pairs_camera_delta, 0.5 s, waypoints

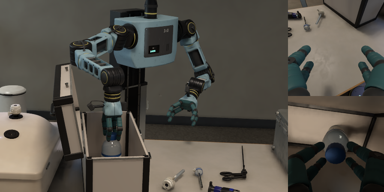R -119 143 1775, -3 96 28, -28 -27 92, 41, tips 19 -29 131, 19 28 131, -19 28 131, -19 -29 131. L 166 103 2142, -37 70 -61, -91 -15 38, 97, tips 19 57 131, 19 -57 131, -19 -57 131, -19 57 131. Camera 824, 4 -96 -28

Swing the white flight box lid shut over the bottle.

R: position x=+0 y=-41 z=-12 rotation rx=-1.7 ry=+0.0 rz=-0.2 grip=-1 thumb thumb_x=+0 thumb_y=+1 thumb_z=+0 index index_x=+0 index_y=-1 index_z=+0 middle middle_x=+0 middle_y=-1 middle_z=+0 ring ring_x=+0 ring_y=+1 ring_z=+0 | L: position x=+0 y=+0 z=+0 grip=-1 thumb thumb_x=+0 thumb_y=+0 thumb_z=+0 middle middle_x=+0 middle_y=+0 middle_z=+0 ring ring_x=+0 ring_y=+1 ring_z=+0
